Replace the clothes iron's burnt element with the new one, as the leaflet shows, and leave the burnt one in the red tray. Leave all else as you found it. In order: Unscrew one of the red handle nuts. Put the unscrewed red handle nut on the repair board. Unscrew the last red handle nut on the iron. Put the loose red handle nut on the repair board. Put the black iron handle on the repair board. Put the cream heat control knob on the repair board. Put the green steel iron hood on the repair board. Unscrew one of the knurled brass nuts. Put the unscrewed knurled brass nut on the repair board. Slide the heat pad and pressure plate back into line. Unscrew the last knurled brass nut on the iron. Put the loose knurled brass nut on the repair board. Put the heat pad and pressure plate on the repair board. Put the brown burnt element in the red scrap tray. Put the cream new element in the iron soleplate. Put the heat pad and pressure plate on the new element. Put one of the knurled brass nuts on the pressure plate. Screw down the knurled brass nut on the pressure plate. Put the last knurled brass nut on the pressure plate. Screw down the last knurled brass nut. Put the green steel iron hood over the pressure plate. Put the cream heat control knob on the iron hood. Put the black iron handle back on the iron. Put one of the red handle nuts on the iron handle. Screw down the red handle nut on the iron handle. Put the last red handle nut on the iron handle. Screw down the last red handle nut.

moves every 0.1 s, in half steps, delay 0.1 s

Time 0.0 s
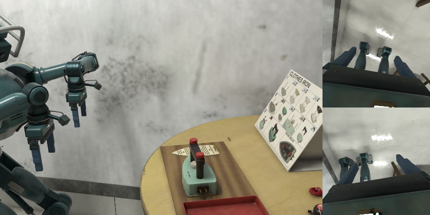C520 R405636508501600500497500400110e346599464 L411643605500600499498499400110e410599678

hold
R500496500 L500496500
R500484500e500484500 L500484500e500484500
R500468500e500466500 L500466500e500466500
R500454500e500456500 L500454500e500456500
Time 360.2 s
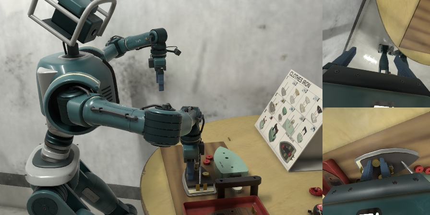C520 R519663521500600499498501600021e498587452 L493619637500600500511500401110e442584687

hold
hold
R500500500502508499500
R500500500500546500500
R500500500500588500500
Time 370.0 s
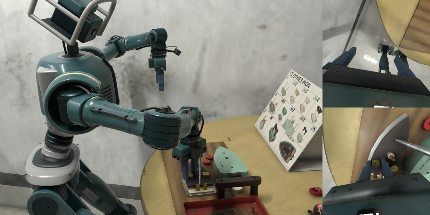C520 R519663521501600500571499570028e497588451 L493619637500600500511500401110e442584687

R501500502500390500500
R500500500500414500472
R500500500500458500500
hold
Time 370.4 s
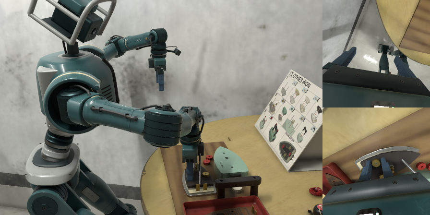C520 R519663521501600499502501600026e498587452 L493619637500600500511500401110e442583688

hold
R500500500500526500500
R500500500500570500500e498498496
R500500500500600500500
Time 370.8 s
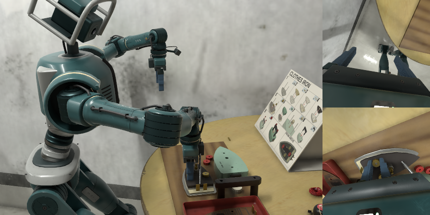C520 R519663521501600500505500600020e498587452 L493619637500600500511500401110e442583688

R500500500500608500500
R500500500500610500500e498506496
R500500500500610500500
R500500500500612500500e500502500
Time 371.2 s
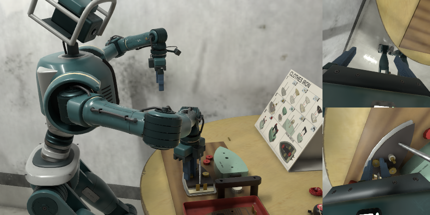C520 R519663521501600500574500567020e497588452 L493619637500600500511500401110e442584687

R500500500500612500500
R500500500500586500500
R500500500500540500500
R500500500500510500500
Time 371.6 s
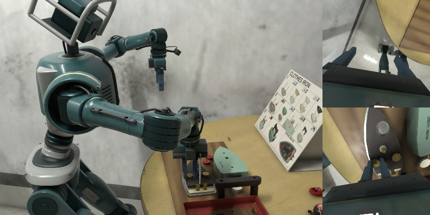C520 R519663521501600500600499497020e497589451 L493619637500600500511500401110e442584687

hold
hold
R500500500500500500510
R500500500500500500508
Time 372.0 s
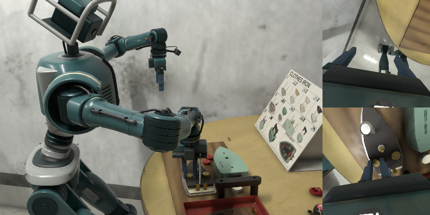C520 R519663521501600500600499492021e497589451 L493619637500600500511500401110e442584687

hold
hold
R500500500500474500500
R500500500500430500500
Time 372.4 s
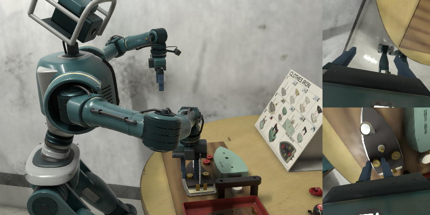C520 R519663521501600500600499494028e497589451 L493619637500600500511500401110e442584687

R500500500500400500500e504490503
R500500500500392500500
R500500500500390500500
R501500502500390500500
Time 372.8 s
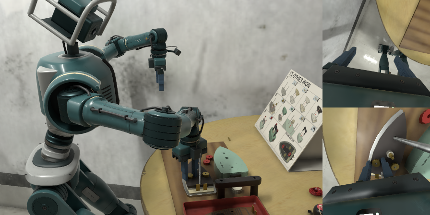C520 R519663521501600500578500563028e497588451 L493619637500600500511500401110e442584687

R501500502500390500500e502490504
R500500500500390500500
R500500500500414500496
R500498500502458499500
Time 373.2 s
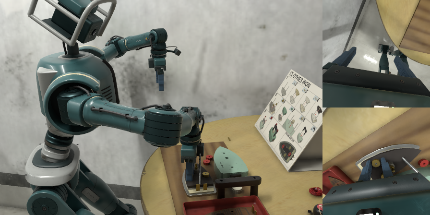C520 R519663521500600499508501600028e498587452 L493619637500600500511500401110e442584687

R500500500502490499496
R500500500500500500500
R500500500500500500496
hold
R500500500500526500500
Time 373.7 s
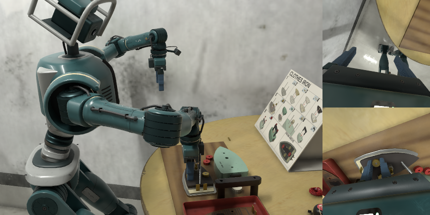C520 R519663521501600500497500600022e498587452 L493619637500600500511500401110e442584687

R500500500500570500500e500498500
R500500500500600500500
R500500500500608500506
R500500500498610501500
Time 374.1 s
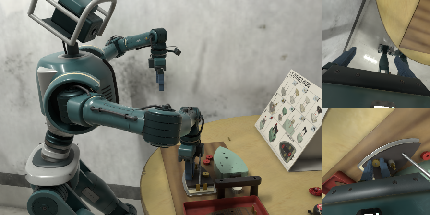C520 R519663521501600500541500591021e498587452 L493619637500600500511500401110e442584687

R500500500498610501500e503504501
R500500500500612500500
R500500500500612500500e500502500
R500500500500586500510
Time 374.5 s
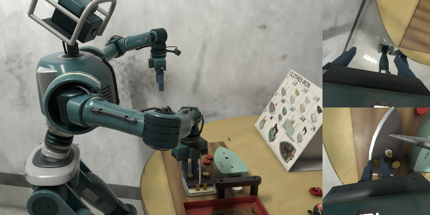C520 R519663521501600500595499531021e497589451 L493619637500600500511500401110e442584687

R500500500500540500507
R500500500500510500500
hold
R500500500500476500500
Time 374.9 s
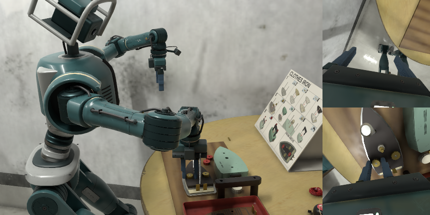C520 R519663521501600500600499492028e497589451 L493619637500600500511500401110e442584687

R500500500500430500500
R500500500500400500500e503494501
R500500500500392500500
R500500500500390500500
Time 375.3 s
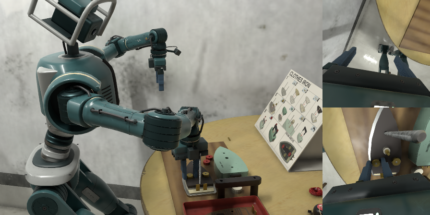C520 R519663521501600500593499536028e497588451 L493619637500600500511500401110e442584687

R500500500500388500500e500490500
R500500500500388500500
R501500502500390500500
R500500500500416500496
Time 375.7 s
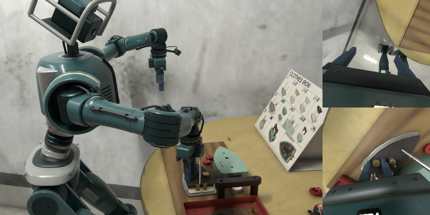C520 R519663521501600500536500593028e498587452 L493619637500600500511500401110e442584687

R500500500500458500500
R500500500500490500496
hold
R500500500500500500496
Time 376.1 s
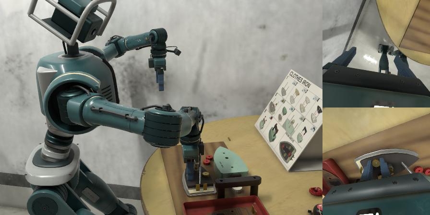C520 R519663521501600499498501600022e498587452 L493619637500600500511500401110e442584687

hold
R500500500500526500500e500496500
R500500500500570500500
R500500500500600500500
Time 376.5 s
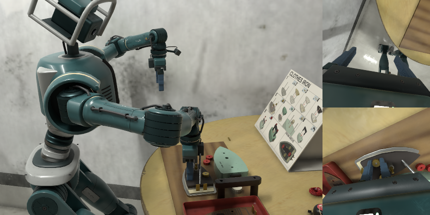C520 R519663521501600499512500599021e498587452 L493619637500600500511500401110e442584687

R500500500500610500500e498504496
R500500500500610500500
R500500500500612500500
R500500500500612500506e500504500
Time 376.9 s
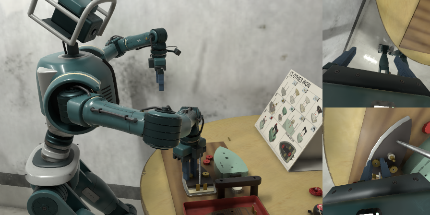C520 R519663521501600500581499559023e498588452 L493619637500600500511500401110e442584687

R500500500500612500500
R500500500500586500510
R502500499500542500506
hold
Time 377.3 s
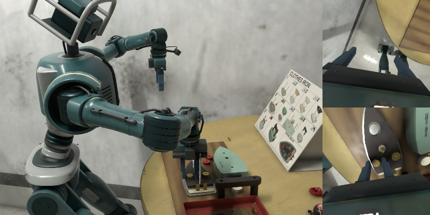C520 R519663521501600500600499494032e497589451 L493619637500600500511500401110e442584687

hold
R498500501501474502500
R498500501500430500500e504492503
R500500500500400500500
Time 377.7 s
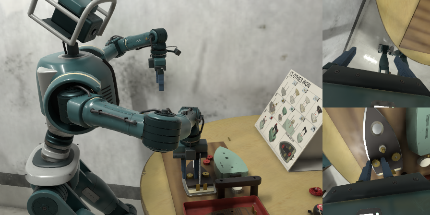C520 R519663521501600500600499507028e497589451 L493619637500600500511500401110e442584687

R500500500500392500500
R500500500500390500500e501490502
R500500500500388500500
R501500502500388500500
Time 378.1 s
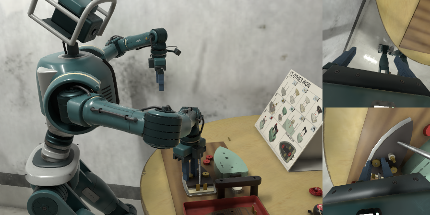C520 R519663521501600500563500578028e498588452 L493619637500600500511500401110e442584687

R500500500500390500500
R500500500502416499496e499492498
R500500500502460499500
hold
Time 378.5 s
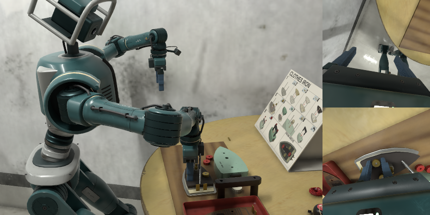C520 R519663521501600500499500600024e498587452 L493619637500600500511500401110e442583688

R500500500500498500496
hold
R500500500500500500496
R500500500500526500500
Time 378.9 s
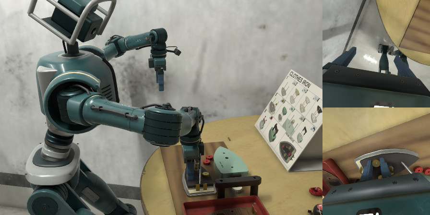C520 R519663521501600500497500600022e498586452 L493619637500600500511500401110e442583688

R500500500500570500500
R500500500500600500500
R500500500498610501500e502506499
R500500500498610501500
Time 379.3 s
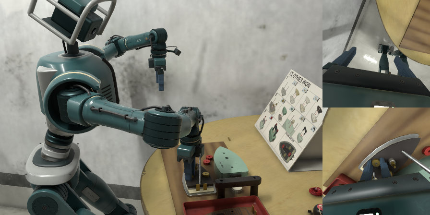C520 R519663521501600500550500587022e498587452 L493619637500600500511500401110e442583688

R500500500500610500500e501504497
R501500502502612499500
R501500502500612500500
R500500500500586500500e501500502
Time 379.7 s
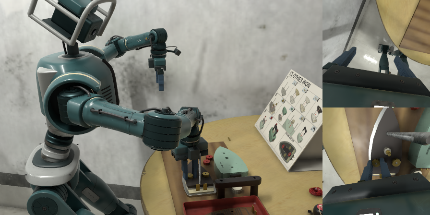C520 R519663521501600500598499521021e497589451 L493619637500600500511500401110e442584687

R502500499500542500500
hold
hold
R501500502500500500510
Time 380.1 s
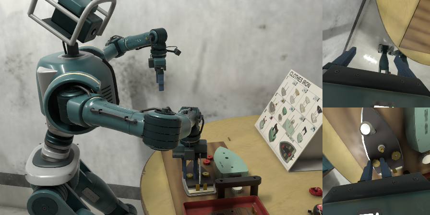C520 R519663521501600500600499492022e497589451 L493619637500600500511500401110e442584687

R501500502500500500506
hold
hold
R499500498500492500500
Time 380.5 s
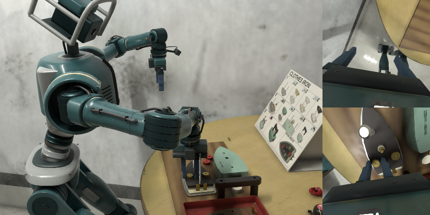C520 R519663521501600500600499492028e498589452 L493619637500600500511500401110e442584687

R500500500500454500500
R500500500500412500500
R500500500500394500500
R500500500502390499500e502492499
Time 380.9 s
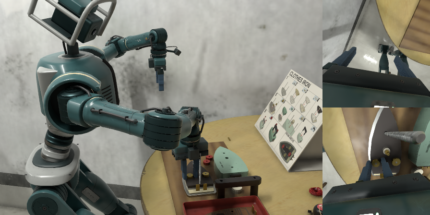C520 R519663521501600499593500536028e498589452 L493619637500600500511500401110e442584687

R500500500502390499500
R500500500500390500500
R500502500500390500500e501492502
R500500500500396500496
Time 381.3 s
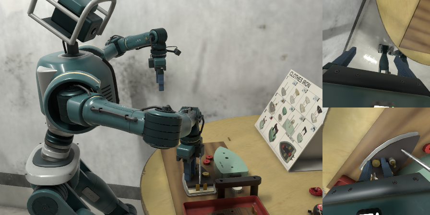C520 R519663521500600500536500593028e498588452 L493619637500600500511500401110e442583688

R500500500500436500500
R500500500500478500496
hold
R500500500500500500496
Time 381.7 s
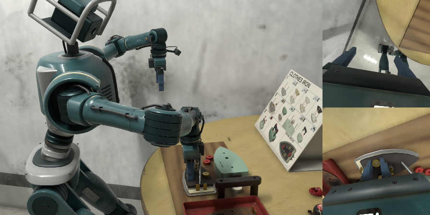C520 R519663521500600500497500600022e498587452 L493619637500600500511500401110e442583688

hold
R500500500500508500500
R500500500500542500500
R500500500500578500500
R500500500500596500500e498500501
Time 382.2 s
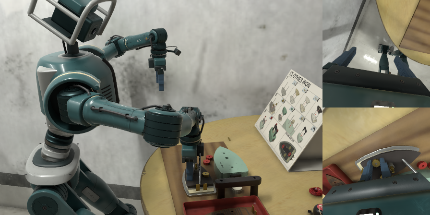C520 R519663521500600500519500598023e498587452 L493619637500600500511500401110e442583688

R500500500500598500500
R500500500500598500500
R500500500500598500500
R500500500500598500500
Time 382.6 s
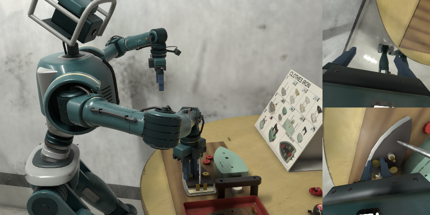C520 R519663521501600500580499560023e497588452 L493619637500600500511500401110e442584687

R500500500500592500500e501500502
R500500500500558500500
hold
hold
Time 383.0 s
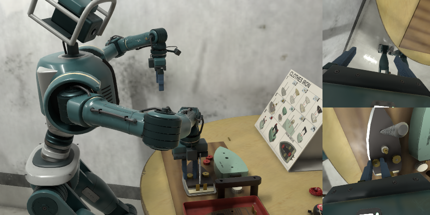C520 R519663521501600500599499512022e497588451 L493619637500600500511500401110e442584687

R500500500500500500496
R500500500500500500510
hold
hold
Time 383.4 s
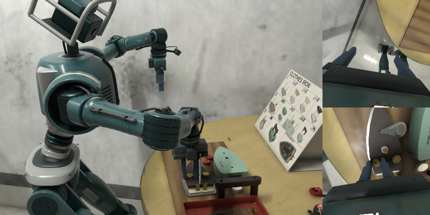C520 R519663521501600500599499512031e497588451 L493619637500600500511500401110e442584687

hold
R500496500
R500478500
R500456500
R500434500
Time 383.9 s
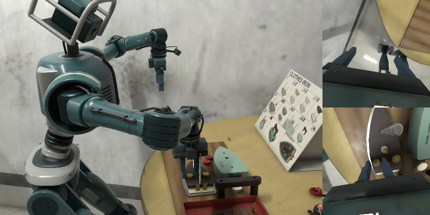C520 R519661521501600500599499512031e497588451 L493619637500600500511500401110e442584687

R500418500
R500410500498500501500
R506412503498500501540e497458504
R527432517500500500540e510462522
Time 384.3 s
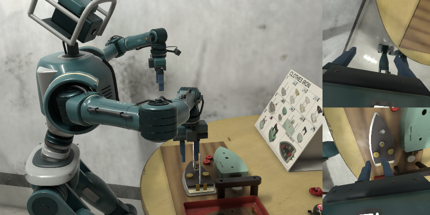C520 R519644521501600500599499511031e496581450 L493619637500600500511500401110e442584687

R554456532500500500540
R576478548500500500540
R589492554500500500540
R593500559499500498540
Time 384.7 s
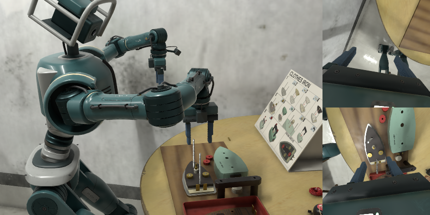C520 R530633527501600500599499511063e500575458 L493619637500600500511500401110e442584687

R592506557499500498538
R585518552e532510580
R571532543e524516569
R544556526e514526542
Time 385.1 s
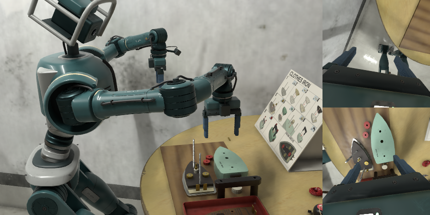C520 R549634539501600499599500511099e509577476 L493619637500600500511500401110e442584687

R516578509
R504576500
R502558499
R500532500
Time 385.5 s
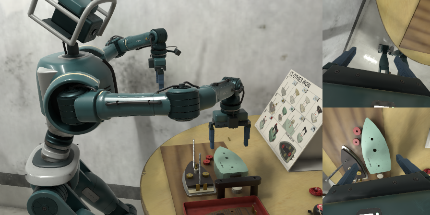C520 R555648542501600499599499511110e511584482 L493619637500600500511500401110e442584687

hold
hold
hold
R500524500
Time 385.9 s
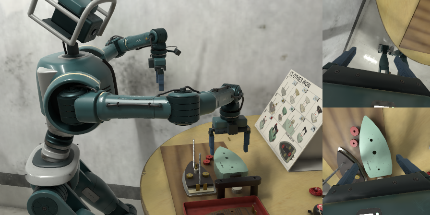C520 R555652542502600499599499511110e511586482 L493619637500600500511500401110e442584687

R499546498501500502500
R497550499
R500542500
R500532500e501508506
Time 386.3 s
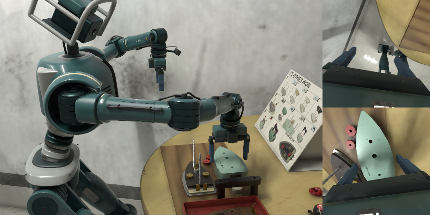C520 R555661542501600500599499511110e512590482 L493619637500600500511500401110e442584687

R498522501
R500508500
R500504500
hold
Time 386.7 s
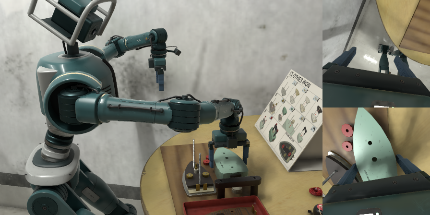C520 R555665542501600499599499512110e512592483 L493619637500600500511500401110e442584687

R500500500500500500460
R500498500500500500460
R500498500500500500460
R500500500500500500460
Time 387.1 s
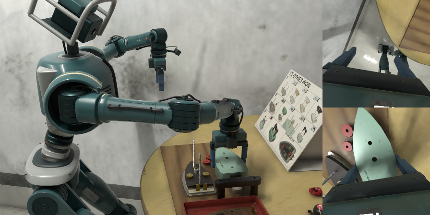C520 R555665542501600499599499512099e512592483 L493619637500600500511500401110e442584687

R500500500500500500490
R500500500500500500490
R500500500501500502490
hold
R500500500
R500500500500500500500
hold
